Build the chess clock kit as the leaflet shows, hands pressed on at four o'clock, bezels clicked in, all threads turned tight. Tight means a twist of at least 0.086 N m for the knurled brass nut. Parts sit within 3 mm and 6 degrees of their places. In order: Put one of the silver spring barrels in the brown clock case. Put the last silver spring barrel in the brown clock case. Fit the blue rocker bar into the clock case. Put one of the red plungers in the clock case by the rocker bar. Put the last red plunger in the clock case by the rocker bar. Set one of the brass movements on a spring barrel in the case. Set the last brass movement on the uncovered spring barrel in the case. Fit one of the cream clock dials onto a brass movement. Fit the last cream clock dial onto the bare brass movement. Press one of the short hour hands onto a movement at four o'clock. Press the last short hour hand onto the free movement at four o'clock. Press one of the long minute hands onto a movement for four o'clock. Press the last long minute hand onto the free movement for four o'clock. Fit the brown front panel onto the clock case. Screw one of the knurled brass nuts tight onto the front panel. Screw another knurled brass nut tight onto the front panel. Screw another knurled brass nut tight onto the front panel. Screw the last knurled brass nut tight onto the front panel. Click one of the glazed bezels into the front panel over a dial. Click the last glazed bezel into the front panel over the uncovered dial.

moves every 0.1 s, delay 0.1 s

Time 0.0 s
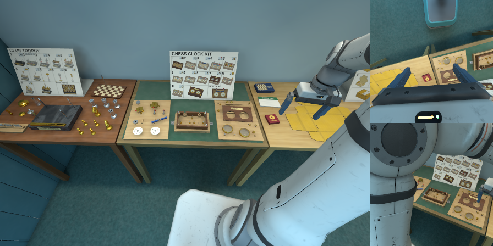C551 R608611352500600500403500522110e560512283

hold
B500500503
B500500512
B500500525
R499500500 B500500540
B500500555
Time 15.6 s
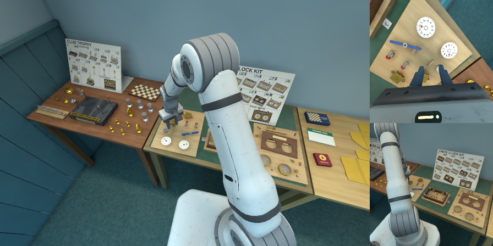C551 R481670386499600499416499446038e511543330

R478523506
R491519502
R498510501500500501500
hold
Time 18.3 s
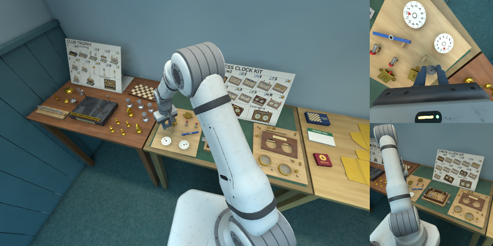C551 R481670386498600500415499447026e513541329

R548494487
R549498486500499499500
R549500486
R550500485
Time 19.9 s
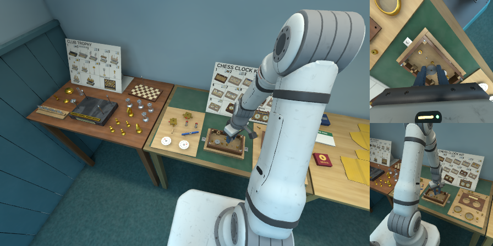C551 R564673361499600499417498444026e558531324

R503516499500499500500
R501505500
hold
hold
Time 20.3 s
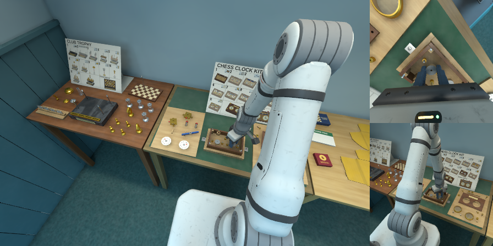C551 R566679361499600499418499443026e559534327

R499502500
R500504499
R500506499
R500506500
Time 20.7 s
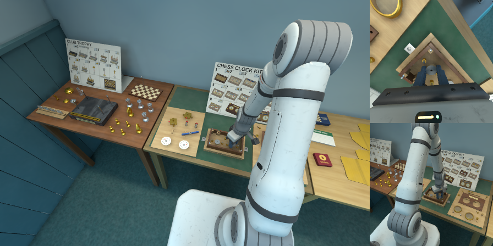C551 R566680361499600499418499443026e559535328

R500507500
R500506500
R500504500
hold
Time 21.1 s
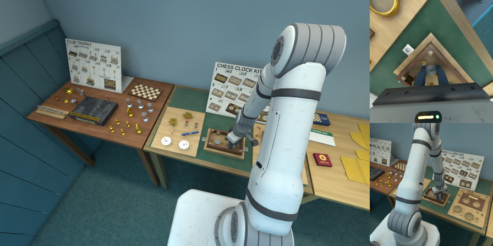C551 R566683361499600499418498443026e560537330

hold
R500500500500501500510
R500500500500501500509
hold
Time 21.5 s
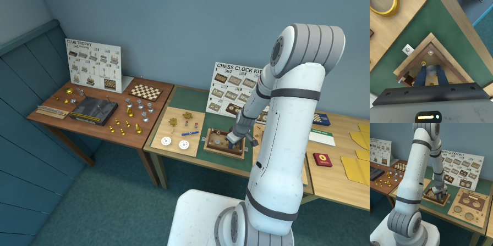C551 R566683361499600499417499444028e560537330

hold
R500498500
R499490500
R498479500500499500500
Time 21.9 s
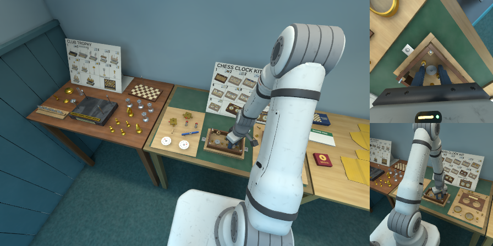C551 R566682361499600499417498444035e559536329

R490469503500497500500
R480465507500493500500
R467474512500484501500
R458486515500474502500
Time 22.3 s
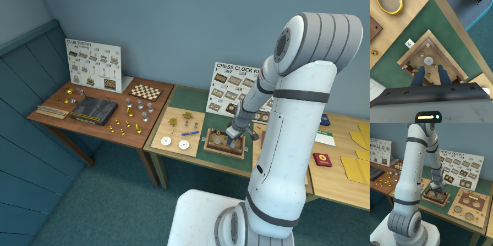C551 R557669364498600499425498434035e553528321

R454495518500469503500
R453498518500469503500
R453499517501469503500
R453500517501469503500
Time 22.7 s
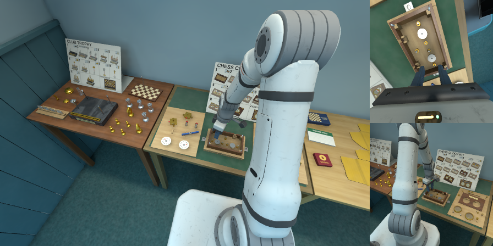C551 R540667371496600498457497410035e542530323

R453501517502469503500
R453502517502469503500
R456508516502470503500
R462515514502473503500
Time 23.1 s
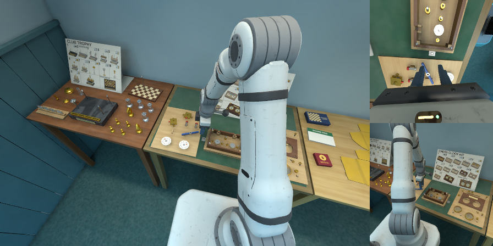C551 R520668378493600498503498400035e532534328

R475521509501484502500
R487522505
R495514502500499501500
hold
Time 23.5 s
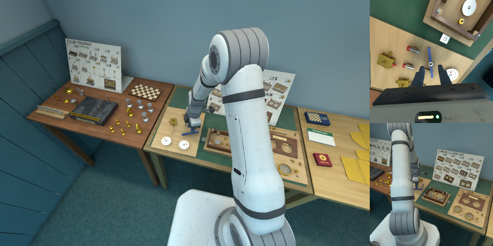C551 R510677382491600497523499403035e528541334

hold
hold
R501507500502500501490
R501514499503500502500
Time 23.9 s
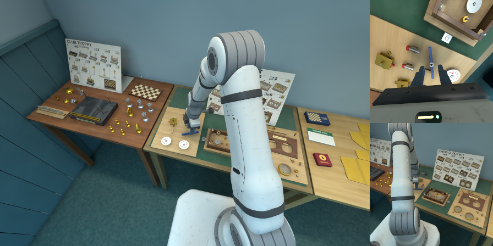C551 R510678382490600498524501403035e528541334

R500515499
R500512500
R500506500
R500502500
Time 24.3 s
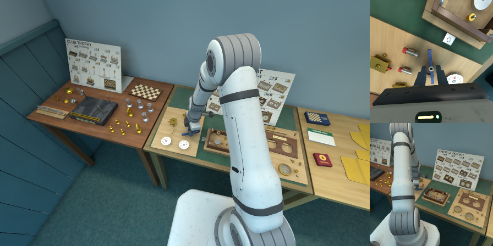C551 R510683382489599500523502403025e528544336

hold
hold
R500500500500500500485
hold
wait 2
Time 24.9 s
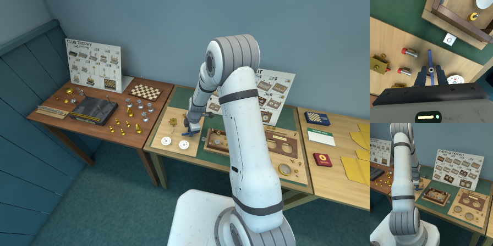C551 R510683382489599500523502403016e527544337

hold
hold
R500498500
R501489500500500500496
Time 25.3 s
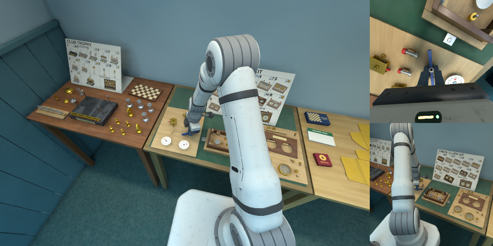C551 R510683382489599500523502403013e527544336

R502478499500500500504
R510468497500501500500
R520464496500503500500
R533472494499509498500
